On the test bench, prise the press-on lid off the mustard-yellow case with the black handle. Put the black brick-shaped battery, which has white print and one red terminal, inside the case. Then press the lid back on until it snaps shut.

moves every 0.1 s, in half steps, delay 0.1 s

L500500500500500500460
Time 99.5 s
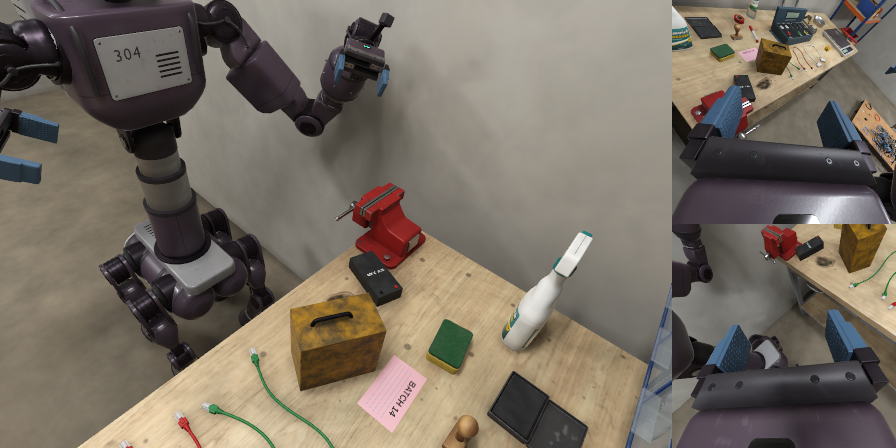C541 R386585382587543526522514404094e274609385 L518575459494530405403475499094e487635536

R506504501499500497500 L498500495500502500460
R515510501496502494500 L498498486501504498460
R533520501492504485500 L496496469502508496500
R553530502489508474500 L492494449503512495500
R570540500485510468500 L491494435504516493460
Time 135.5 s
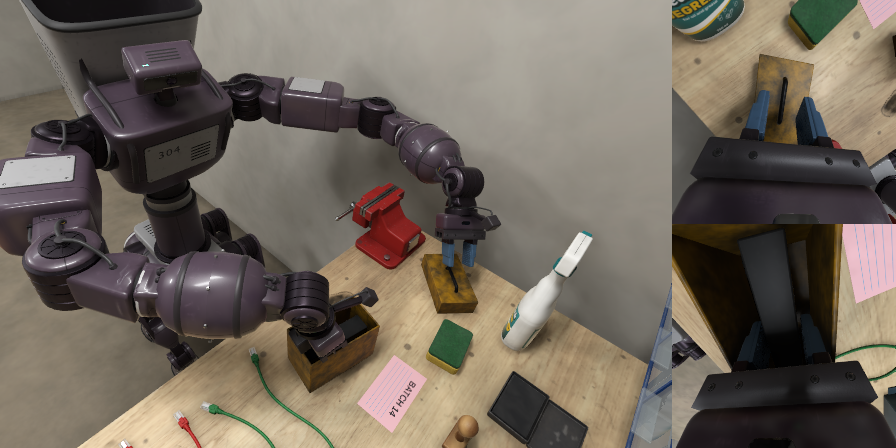C541 R505659344520597515557500418040e408607341 L579647390505581441400500491036e534611492

R500440500
R499424502
R494416499502500496500
R486420493505500491500
R463434479512500477500e431480465
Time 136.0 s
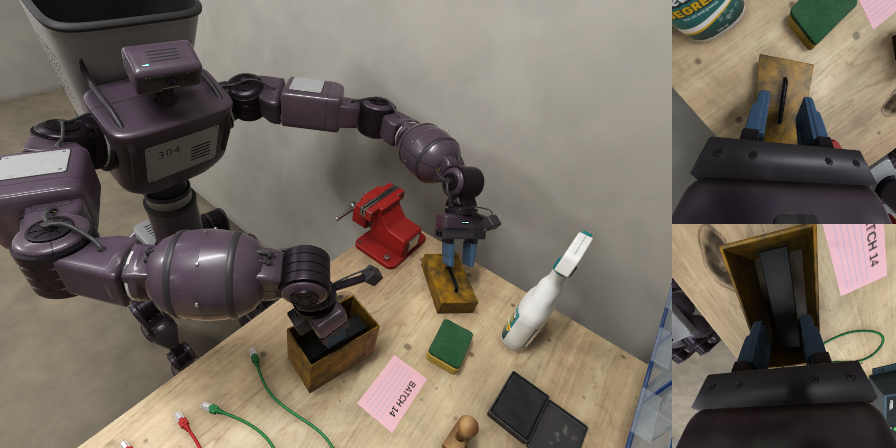C541 R504641344522596515557500418040e405598340 L579647390505581441400500491036e534611492

R441448470520500461500e388500447 L498500499
R425454462524500454500
R427454463524500454500
R436458467521500459500
R447466473517500466500
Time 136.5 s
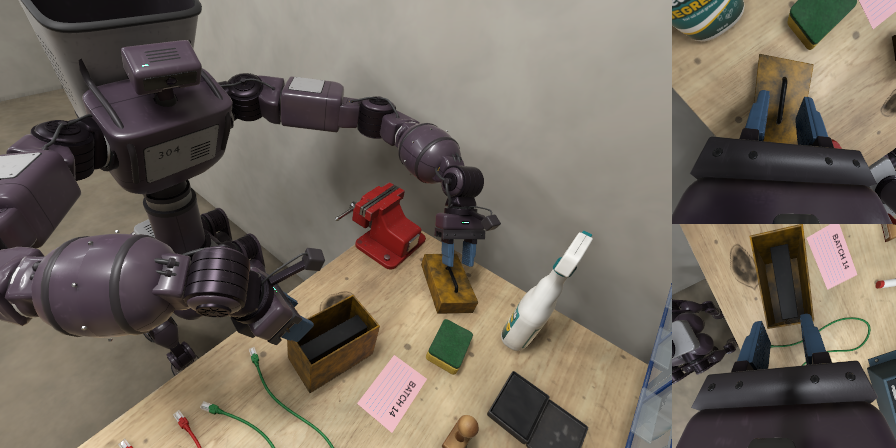C541 R488627336554578531556494417040e373602329 L578646390505581441400500491036e534611493

R461476480513500475500 L500500500
R477486488508500484500
R491494495
hold
R500500500
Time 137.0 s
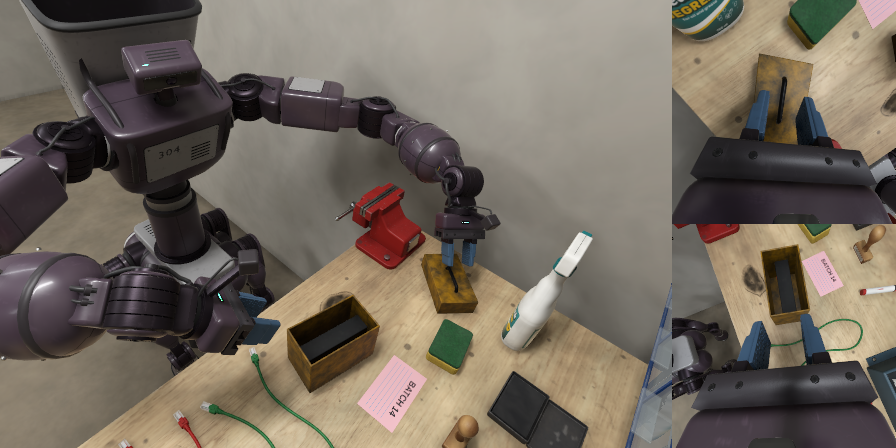C541 R480623332566565536554491417040e364604328 L578647390505581441400500491036e534611493

hold
R500498500 L500500500
L500510496
L500522491501502498500
L500532491
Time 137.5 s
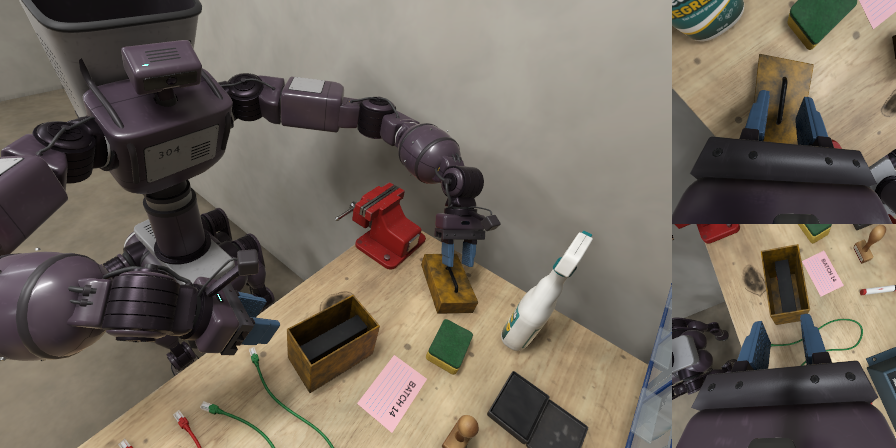C541 R480622332566565536554491417040e364604328 L578648390505581441400500492036e534612492

L501532494
L501528498
L500522500
L498512499
hold
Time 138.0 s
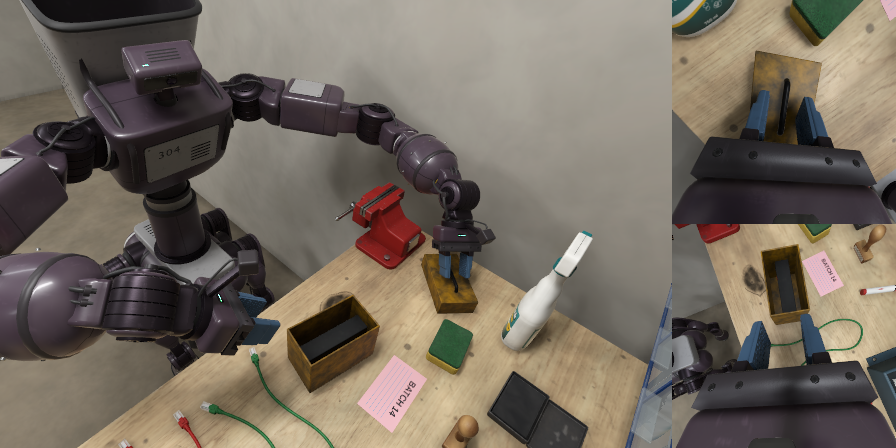C541 R480622332566565536554491417040e364604328 L578655389505581442400500492036e534615491

L500500500
L500500500500500500464
hold
hold
hold
hold
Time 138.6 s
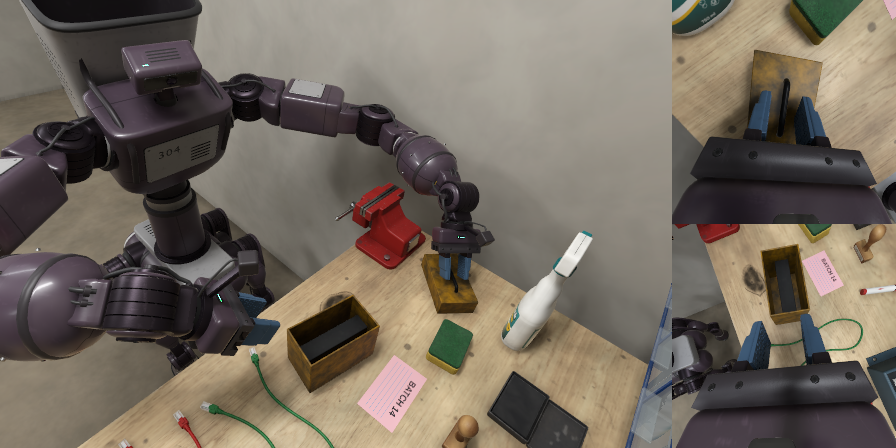C541 R480622332566565536554491417040e364604328 L578656388505581442400500492025e534615490

hold
hold
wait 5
L502502501
hold
hold
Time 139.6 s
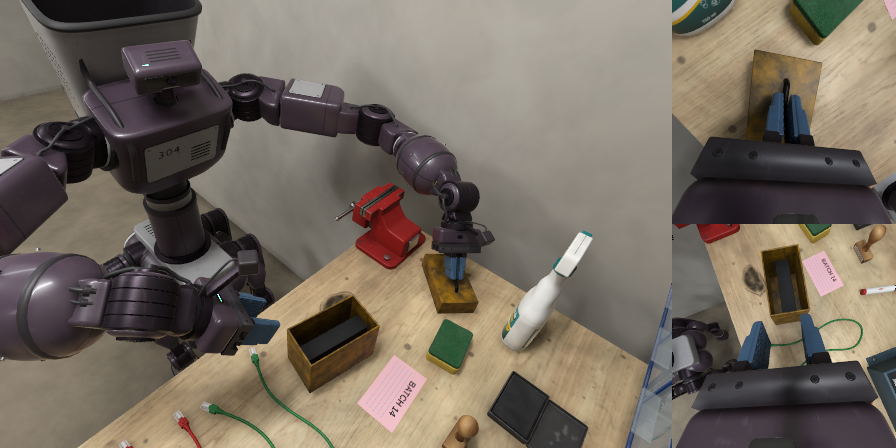C541 R480622332566565536554491417040e364604328 L579656388505581442400500492007e534615490

hold
L500486500
L500464500
L496432498498506499500e500462500
L487416495500514500500e500456496
L458426485500526500500
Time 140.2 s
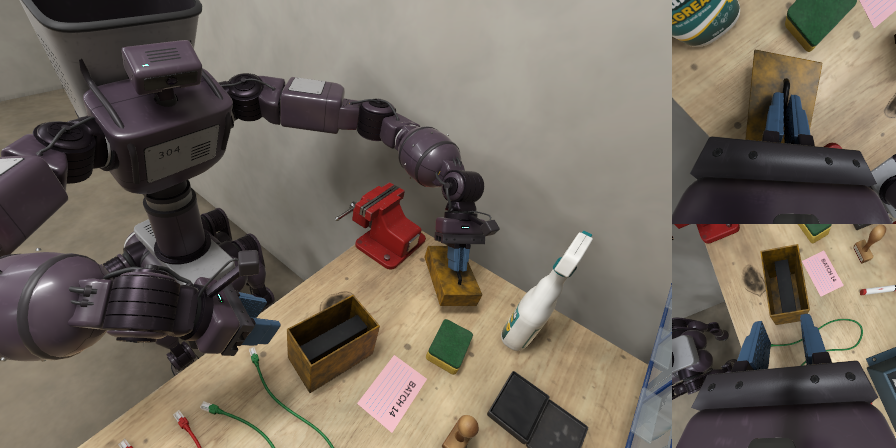C541 R480622332566565536554491417040e364604329 L577643388502581441400501497007e534609490

L429454473500534500500
L409468463500540500500
L401468461500544500500
L397468461500544500500
L397474461502544501500
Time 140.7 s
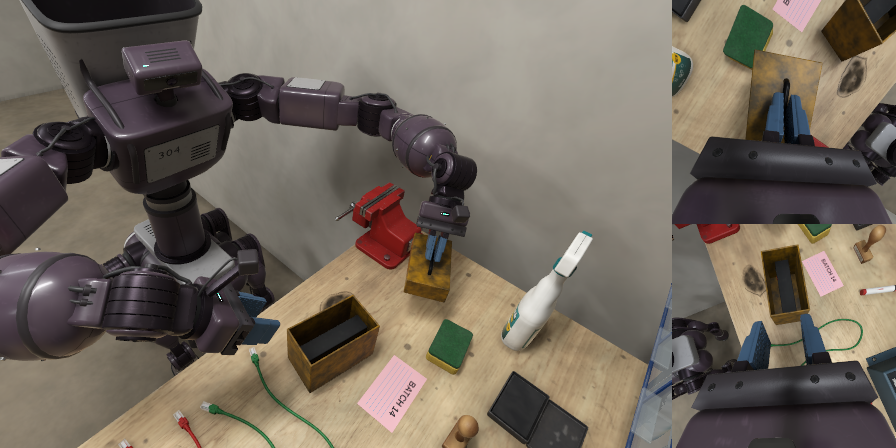C541 R480622332566565536554491417040e364604328 L556633380484581444404501530007e533607487

L398476462501544503500
L398472462499544502500
L398470462500544500500
L400472463500542500500
L407476466500540500500
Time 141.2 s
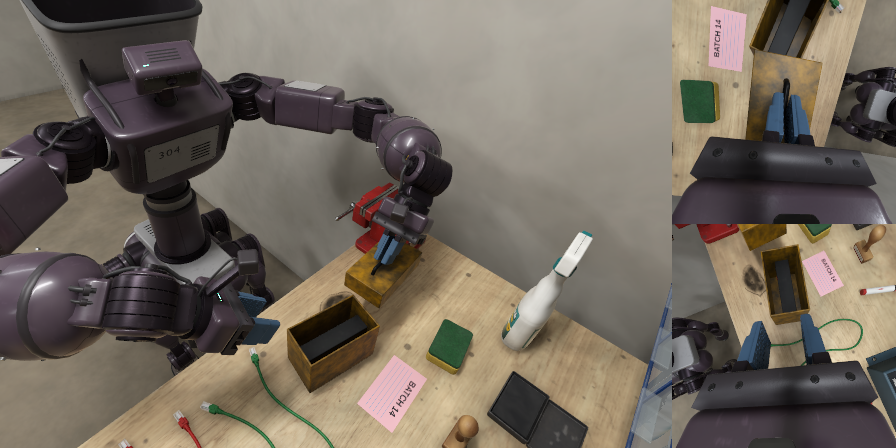C541 R480622332566565536554491417040e364604328 L525625369461581457427501568007e528605472

L418480472500536500500
L439482478500526500500
L463488485500516500500
L485496495499508502500
L496500498
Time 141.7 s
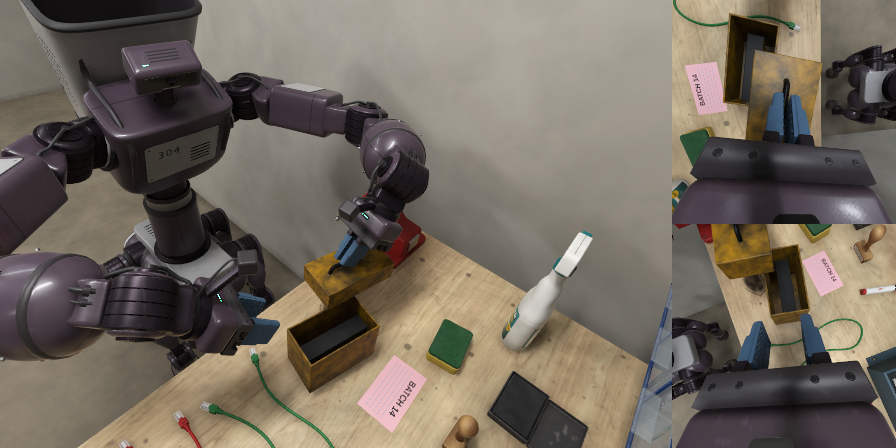C541 R480622332566565536554491417040e364604328 L511622364452581466443501582007e524604464

hold
hold
L495500484
L491504464503500499500
L486508439
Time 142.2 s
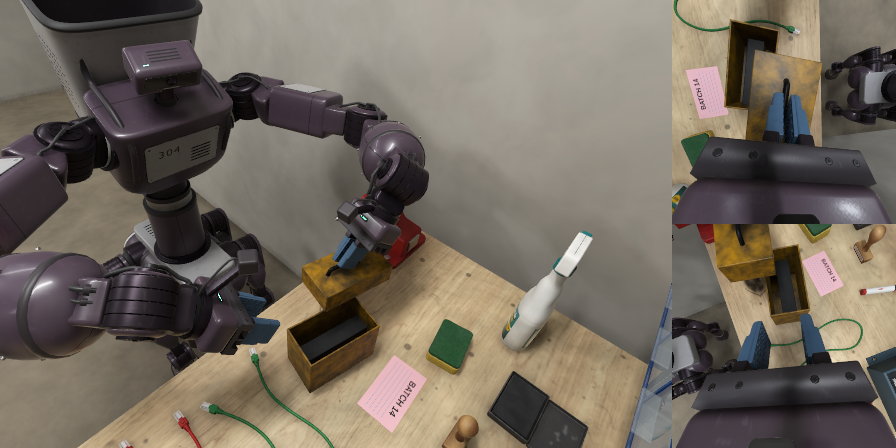C541 R480622332566565536554491417040e364604328 L511622362452581466443500582007e523604462

L484508422503498499500
L482508417
L483512424502498496500
L489522452
L496526478
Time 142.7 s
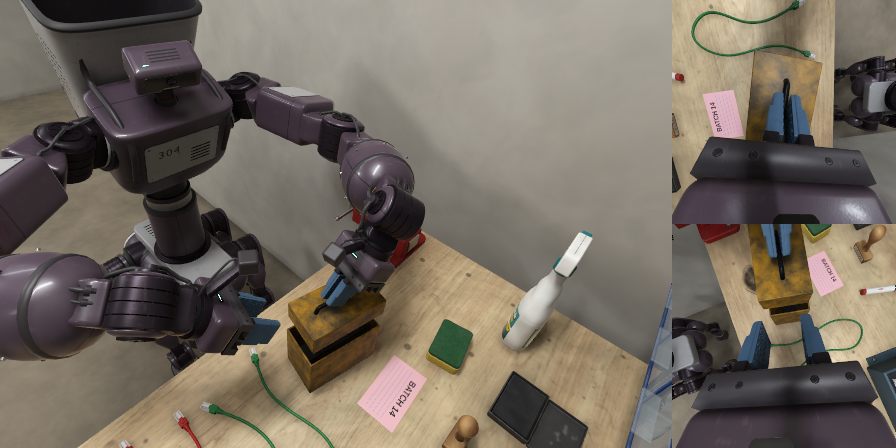C541 R480622332566565536555491417040e364604328 L506625343453582469443498582007e508602442

L502526496
R502500501 L502520501
L500518500
L500516500
R500500500 L500518500
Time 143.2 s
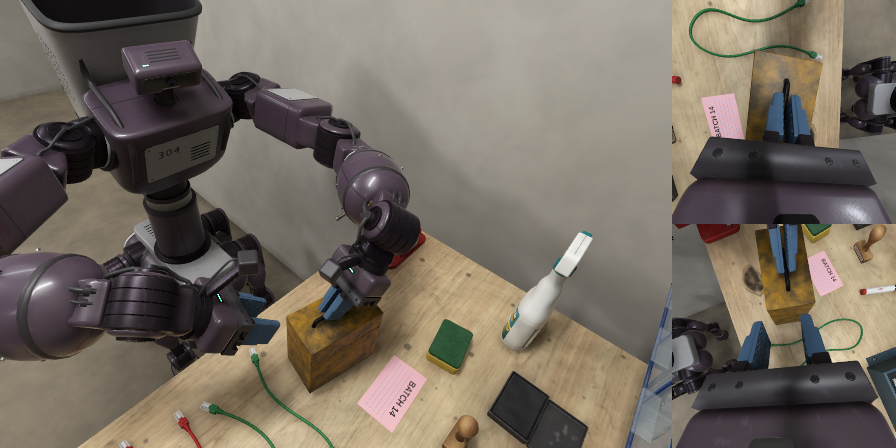C541 R480622332566565536555491417040e364604328 L506630342453582468442499582007e506604440

L501522498
L501522498
hold
L500514496
L500504496
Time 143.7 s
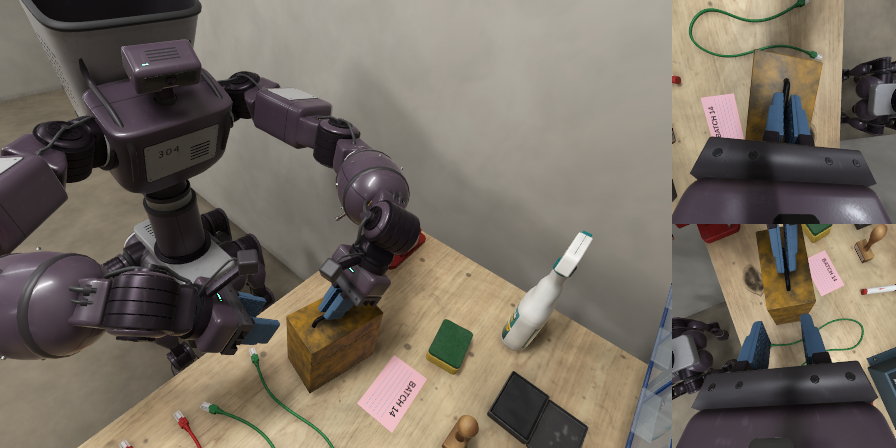C541 R480623332566565536555491417040e364604328 L506631342453582467442499582007e506605440

L500498496
L499492497
L498490499
hold
hold
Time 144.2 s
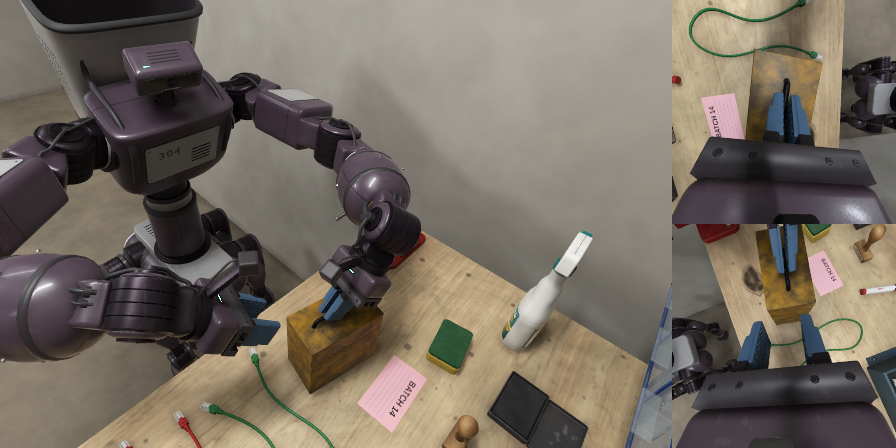C541 R480622332566565536554491417040e364604328 L506630342453583468442499582007e505604439

hold
hold
hold
hold
L502500501
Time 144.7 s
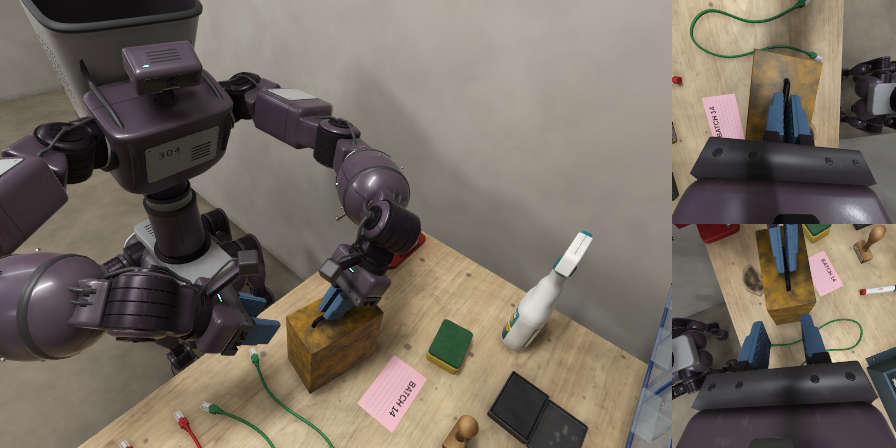C541 R480622332566565536554491417040e364604328 L506629342453582468442499582007e505604439

L504504502
L502506501502498501500
L502504501502498501529
L499500502500500500500
hold
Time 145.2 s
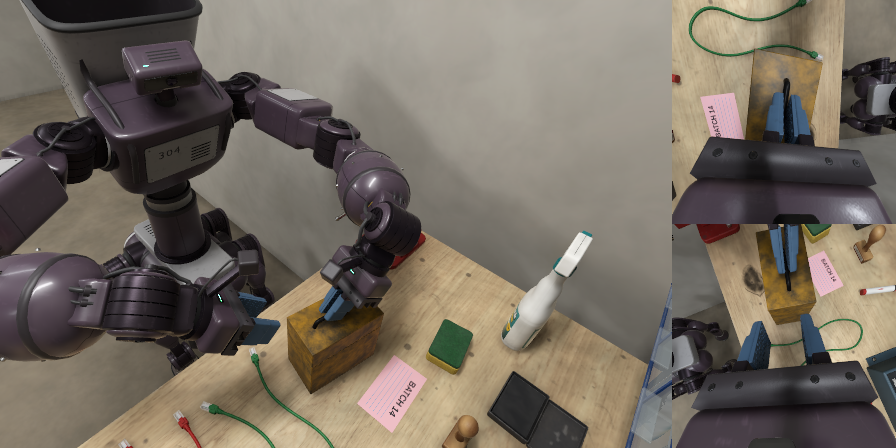C541 R480622332566565536554491417040e364604328 L506630342453582468442498581007e505604439

hold
hold
R500502500
L501500498
L500488500
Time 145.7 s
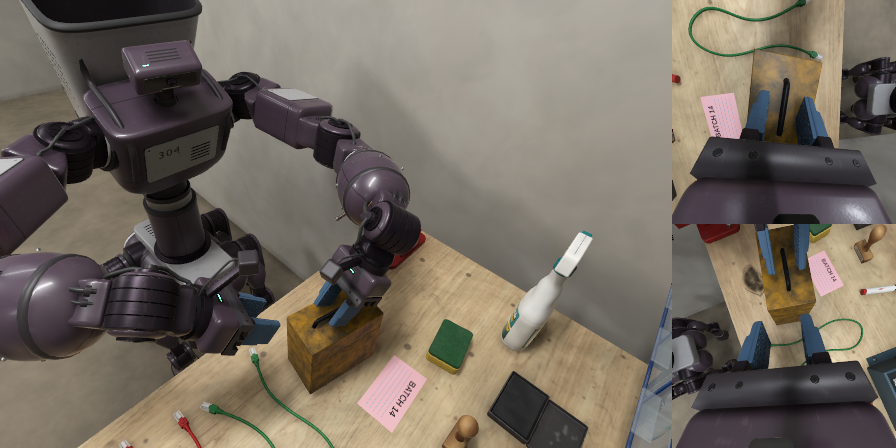C541 R480623332566565536554491417040e364604328 L506630342453582468442498581036e505604439

L499472502500500500540
L502450510500500500540
L501434521500500500540
L501424534500500500540
L499420547500500500529
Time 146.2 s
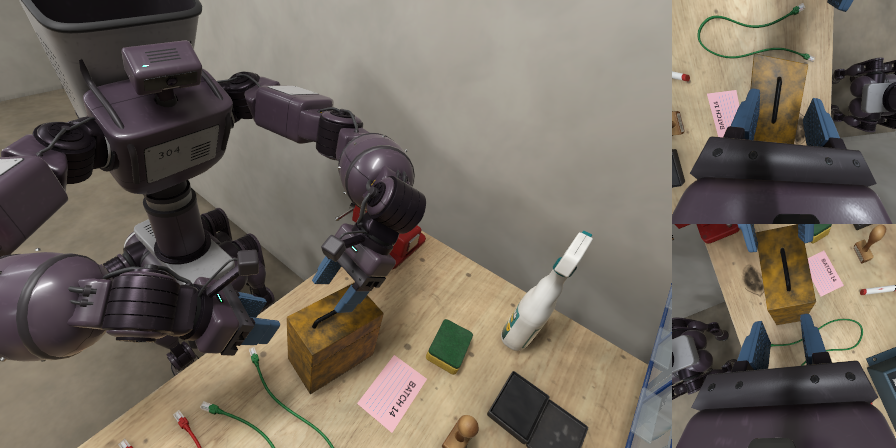C541 R480622332566565536554491417040e364604328 L506616346453582468442499581070e508597443

L500424549
L500430545
L499446533
L498466521e507478517
L500486509e503486508
